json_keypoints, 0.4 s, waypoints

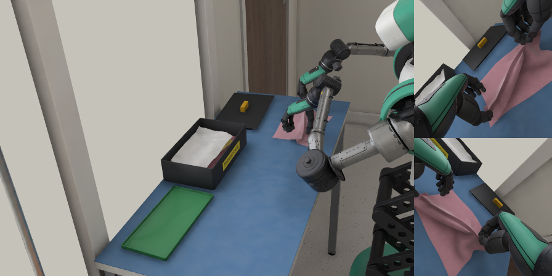R 454 -261 68, 0 0 -100, 96 27 0, 0, tips 14 47 122, 19 57 125, 4 55 124, -12 51 121, -28 54 109. L 446 -77 44, 1 0 -100, -97 26 -1, 45, tips 15 -16 125, 21 -77 125, 4 -77 125, -13 -77 121, -28 -79 109. Base. Camera 112 1360 849, 38 -78 -49, -92 -39 -8
{"right": {"points": [453.8, -261.0, 188.0, 444.4, -263.3, 68.0, 463.7, -257.9, 68.1], "thumb": [14.0, 46.6, 121.5], "index": [19.0, 57.1, 125.2], "middle": [4.2, 54.5, 123.9], "ring": [-12.4, 51.0, 121.3], "little": [-28.0, 53.5, 109.2]}, "left": {"points": [445.1, -77.4, 163.9, 414.4, -68.5, 43.7, 477.5, -85.4, 44.1], "thumb": [15.0, -16.5, 124.6], "index": [21.0, -76.9, 125.5], "middle": [4.0, -76.9, 125.2], "ring": [-12.7, -77.1, 121.4], "little": [-27.8, -79.4, 109.2]}, "base": [0.0, 0.0, 0.000]}

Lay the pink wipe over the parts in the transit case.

{"right": {"points": [453.5, -261.4, 188.4, 443.7, -263.8, 68.4, 462.9, -258.3, 68.4], "thumb": [18.3, 68.1, 110.4], "index": [20.0, 40.9, 118.7], "middle": [4.3, 49.1, 121.5], "ring": [-12.4, 51.9, 121.3], "little": [-27.8, 54.5, 109.2]}, "left": {"points": [444.8, -77.5, 173.9, 414.3, -68.4, 53.7, 477.6, -85.5, 54.2], "thumb": [14.9, -16.3, 124.5], "index": [21.3, -77.5, 124.9], "middle": [4.0, -77.0, 125.2], "ring": [-12.4, -76.8, 121.4], "little": [-27.7, -79.5, 109.2]}, "base": [0.0, -0.4, 0.000]}
